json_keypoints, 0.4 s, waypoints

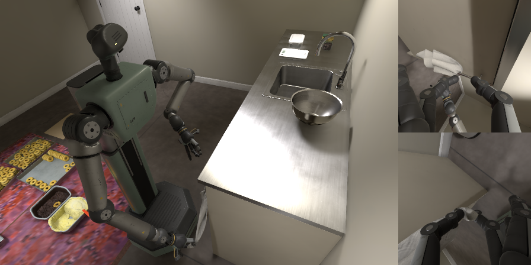R 425 -200 468, 50 36 -78, -64 -45 -62, 0, tips 0 -9 142, 23 87 141, 0 5 147, -23 86 141. L 321 158 832, 78 -35 -51, 47 -19 86, 22, tips 0 21 145, 23 -103 129, 0 -19 146, -23 -102 130. Camera 788 -583 1795, -38 63 -67, 89 45 -8
{"right": {"points": [364.4, -243.1, 562.3, 431.1, -195.0, 474.4, 418.3, -204.1, 462.0], "thumb": [0.0, -9.5, 141.8], "index": [23.0, 86.7, 140.7], "middle": [0.0, 5.5, 146.8], "ring": [-23.0, 86.2, 141.1]}, "left": {"points": [227.0, 200.8, 893.3, 331.1, 154.1, 850.6, 311.2, 162.3, 814.0], "thumb": [0.0, 21.0, 145.3], "index": [23.0, -102.5, 129.1], "middle": [0.0, -19.2, 146.4], "ring": [-23.0, -102.2, 129.6]}}

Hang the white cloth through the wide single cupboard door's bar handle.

{"right": {"points": [364.4, -243.3, 562.2, 442.2, -187.5, 484.8, 407.2, -212.3, 451.0], "thumb": [0.0, -26.2, 144.8], "index": [23.0, 102.7, 128.8], "middle": [0.0, 23.9, 146.1], "ring": [-23.0, 102.9, 129.2]}, "left": {"points": [227.0, 200.5, 893.3, 331.2, 153.8, 850.6, 311.2, 162.1, 814.0], "thumb": [0.0, 20.5, 145.2], "index": [23.0, -102.8, 128.9], "middle": [0.0, -19.1, 147.2], "ring": [-23.0, -102.5, 129.4]}}
